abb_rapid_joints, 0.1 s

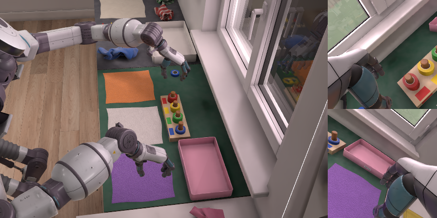R joints 136 70 -97 118 67 -64 48, 731 -311 131, 0 0 -100, 99 11 0, 62, tips 21 17 153, 30 99 154, 6 99 155. L joints 100 49 -50 99 55 -80 31, 855 275 125, 1 1 -100, -99 13 -1, 62, tips 22 -17 153, 30 -99 155, 6 -99 155. Torso joints 283. Base. Camera 675 -1175 1287, 7 72 -69, 100 -6 4
T_ROB_R: MoveAbsJ [135.5,69.7,-96.9,117.8,67.2,-63.6,48.0], vmax, fine, tool0;
T_ROB_R: g_MoveTo 62.3;
T_ROB_R: Set_thumb [21.3,16.5,153.3];
T_ROB_R: Set_index [30.0,99.2,154.4];
T_ROB_R: Set_middle [5.9,99.3,154.6];
T_ROB_L: MoveAbsJ [99.9,49.4,-50.1,99.3,55.2,-79.6,31.4], vmax, fine, tool0;
T_ROB_L: g_MoveTo 61.9;
T_ROB_L: Set_thumb [21.7,-16.8,152.8];
T_ROB_L: Set_index [30.2,-98.8,154.8];
T_ROB_L: Set_middle [6.1,-99.4,154.6];
Set_torso [283.4];
Set_base [0.0,0.0,0.0];

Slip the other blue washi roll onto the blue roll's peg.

T_ROB_R: MoveAbsJ [135.5,69.7,-96.9,117.8,67.2,-63.7,48.0], vmax, fine, tool0;
T_ROB_R: Set_thumb [21.5,16.6,153.3];
T_ROB_R: Set_index [30.0,98.9,154.4];
T_ROB_L: MoveAbsJ [98.9,51.8,-48.6,97.4,56.6,-78.1,28.5], vmax, fine, tool0;
T_ROB_L: Set_thumb [21.7,-16.9,153.2];
T_ROB_L: Set_index [30.1,-98.3,154.8];
T_ROB_L: Set_middle [6.1,-99.3,154.6];
Set_base [0.0,-0.1,0.0];
